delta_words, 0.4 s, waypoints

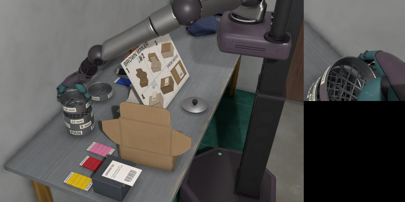R -309 804 1097, 0 100 0, -98 0 22, 96, tips 16 -16 120, 22 114 120, 4 112 122, -12 108 121, -28 104 102. Base. Camera 956, 0 59 80, 100 1 0

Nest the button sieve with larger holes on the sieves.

R left 1 down 3 away 1 tipaway 0t497517503i498482506m500489502r501493502l500500501 B500500500
